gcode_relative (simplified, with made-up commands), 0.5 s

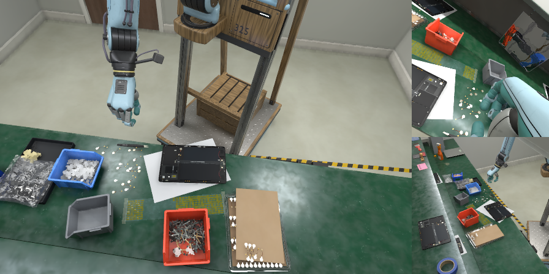R 710 33 162, -2 7 -100, 89 46 1, 9, tips 17 30 106, 18 64 108, 6 43 74, -10 40 66, -22 39 60. Camera 1018 480 765, -51 -30 -80, -56 83 4

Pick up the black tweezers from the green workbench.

G91 G1 X24.0 Y-39.1 Z-28.0 A-2.5 B-0.8 C2.0 S9.2
